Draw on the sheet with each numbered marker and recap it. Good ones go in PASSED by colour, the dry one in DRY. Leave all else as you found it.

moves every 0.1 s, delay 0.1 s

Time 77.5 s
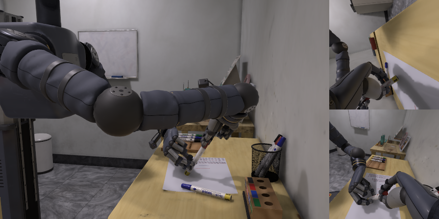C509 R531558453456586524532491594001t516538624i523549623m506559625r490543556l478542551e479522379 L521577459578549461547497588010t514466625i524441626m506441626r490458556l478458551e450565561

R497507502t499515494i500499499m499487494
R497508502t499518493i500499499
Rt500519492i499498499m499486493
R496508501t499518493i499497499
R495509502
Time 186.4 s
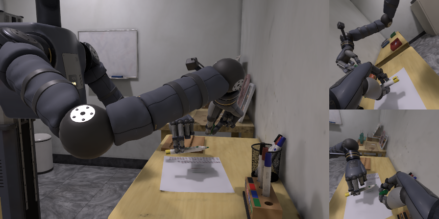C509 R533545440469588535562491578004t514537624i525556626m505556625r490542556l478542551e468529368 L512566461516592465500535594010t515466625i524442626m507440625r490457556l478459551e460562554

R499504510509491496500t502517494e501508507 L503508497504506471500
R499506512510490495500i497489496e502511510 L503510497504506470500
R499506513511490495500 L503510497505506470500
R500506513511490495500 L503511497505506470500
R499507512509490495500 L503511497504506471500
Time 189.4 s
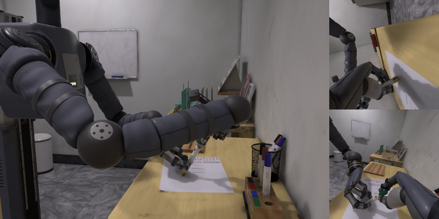C509 R528559453461584537531475592004t515536624i524555626m507556626r490542556l478542551e472537381 L518577459581547466538501592010t515466625i524442626m507440625r490457556l478459551e449565563

R500500501494496503500
hold
R500500500t504518493
hold
hold
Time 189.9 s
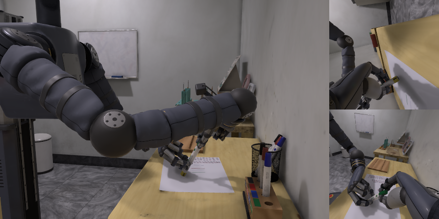C509 R528559453455585526527485595004t515536624i524555626m507556626r490542556l478542551e476534384 L518577459581547466538501592010t515466625i524442626m507440625r490457556l478459551e449565563

hold
R498502501t503521491i496487494m499491495
R497505502t503522491
R497507502
R497508502m499491496
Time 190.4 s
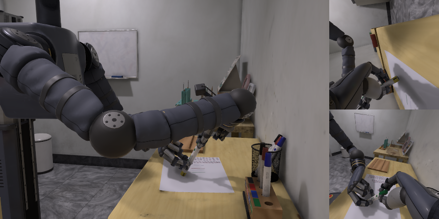C509 R528559453455585527527484595004t516536624i523556626m507556625r490542556l478542551e476534384 L518577459581548466538501592010t515466625i524442626m507440625r490457556l478459551e448565563

R497508501i498486494
R497508501
R496509501
R496510502
R496510502
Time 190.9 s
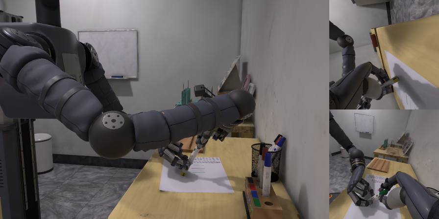C509 R528560454456585527527484595004t516537624i525556625m506556625r490542556l478542551e475535384 L518577459581547466538501592010t515467625i524442626m507441625r490457556l478459551e449565563

R495511502
Rt502522492i497489496m499490496
R496511501499500501500
R497508500
R499504499
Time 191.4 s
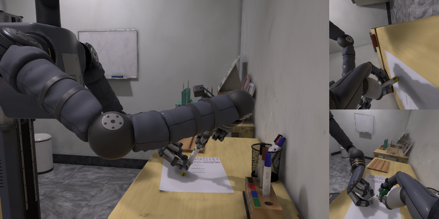C509 R528560454456586527527484595003t515537624i524556625m505555624r490542556l478542551e475535384 L518577459581547466538501592010t515467625i524442626m507441625r490457556l478459551e448565563

R500500499
R502497499
R502496499
R502495499
Rt502521491i497487495m501489494
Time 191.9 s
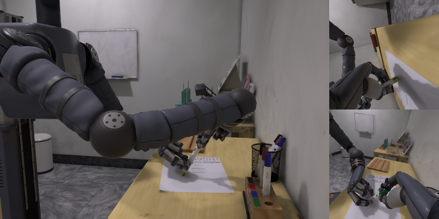C509 R528559453455585526527485595003t515538624i525557626m505556625r490542556l478542551e476534384 L518577459581547466538501592010t515467625i524442626m507441625r490457556l478459551e449565563

Lt506478492m499507497
hold
hold
Rt500519493i496489496m499490495 Lt503489497i498507498m500504499
Rt500517494i496490496m499491495 Lt500501500i500501500m501500500
R500499500t500515494m499492495 Lt500502500i500499500m500499500
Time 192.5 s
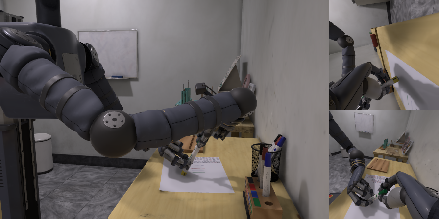C509 R529559453456586527527485595004t516537624i525557626m507556625r490542556l478542551e476534384 L518576458581547466538501592011t515467625i524441626m507440625r490457556l478459551e449565562

Ri497491497m499492496 Lt501502500i500497500m500497500
Rt500515495 Lt501503500i500496500m500496500
Rt500514495i498492497m499493497 Lt500506499i500492499m500492499r500501502l500501501
Lt500506499i500492499m500494500r500502504l501503503
Rt500513496m500494497 Li500495499m499497500r500501503l500502505
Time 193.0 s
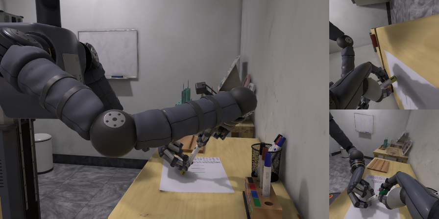C509 R529558453455585527527485595004t516536624i524557626m506555625r490542556l478542551e476534384 L518577459581548466538501592024t515473625i524435626m507433625r490458557l478459552e449565563

Lt500501500r500501506
Ll500500502
Lr500501505l501500502
Lr500500502
R500498500 L499498500r500500502l500500502
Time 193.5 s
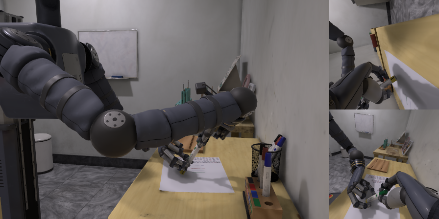C509 R529558453455585527527485595005t516536624i524557626m506555625r490542556l478542551e476534384 L518577459581548466538501592029t515475625i524432625m506432625r490460565l479461557e449565563

R500495500e502495497 L496496502l500500502
R501490499 L491492504
R500485498i499493498 L486487506e489502504
R500483494499502498500 L483480507l500500501
R500484487498505495500 L482473508
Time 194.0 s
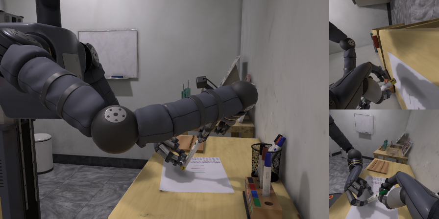C509 R529553453456586526527485595005t516536624i525557626m506556625r490542556l478542551e477531383 L514572460581548466538501592028t515475625i524432625m506432625r490460566l479461559e446565564

R500487478496508493500 L482470508
R501490471495511492500 L480470508
R501491468495513490500 L481476507
R501491467495513489500 L484485506
R501492467495513489500 L490493504
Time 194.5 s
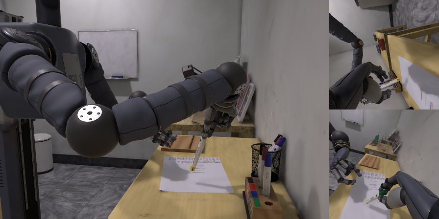C509 R530548439474593526542487590005t516536624i525557626m506556625r490542556l478542551e470529370 L504558464581547466538501592028t515475625i524432625m506432625r490460566l478461560e444564567

R502492467495513490500 L496497502
R501493467494513490500
R501493467494513489500 L500500500
R501493467494513489500
R501493467494513489500
